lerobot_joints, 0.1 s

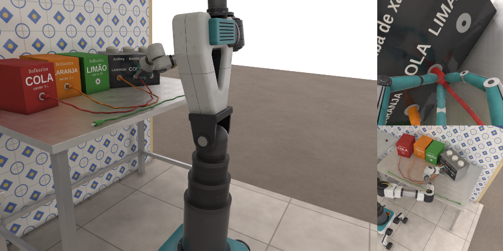R joints 85 75 -101 108 17 -58 -87, 720 -530 886, 74 -39 -55, -49 26 -83, 11, tips 0 -11 197, 10 9 199, -8 7 198. Torso joints 265. Base. Camera -330 767 1178, 45 -83 -33, -87 -49 4
{"j1.pos": 84.8, "j2.pos": 74.6, "j3.pos": -100.8, "j4.pos": 107.9, "j5.pos": 17.3, "j6.pos": -57.6, "j7.pos": -86.5, "grip.pos": 6, "thumb_x.pos": 0.0, "thumb_y.pos": -11.0, "thumb_z.pos": 196.7, "index_x.pos": 10.5, "index_y.pos": 8.8, "index_z.pos": 199.3, "middle_x.pos": -7.7, "middle_y.pos": 6.8, "middle_z.pos": 198.3, "t1.pos": 264.7, "forward.pos": 0.0, "left.pos": 0.0, "turn_left.pos": 0.0}

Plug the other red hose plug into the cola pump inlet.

{"j1.pos": 84.5, "j2.pos": 74.6, "j3.pos": -100.7, "j4.pos": 107.7, "j5.pos": 16.4, "j6.pos": -57.4, "j7.pos": -85.9, "grip.pos": 0, "thumb_x.pos": 0.0, "thumb_y.pos": -8.5, "thumb_z.pos": 196.1, "index_x.pos": -3.5, "index_y.pos": -3.2, "index_z.pos": 193.3, "middle_x.pos": 5.3, "middle_y.pos": -3.7, "middle_z.pos": 193.3, "t1.pos": 264.7, "forward.pos": 0.3, "left.pos": -0.1, "turn_left.pos": 0.0}
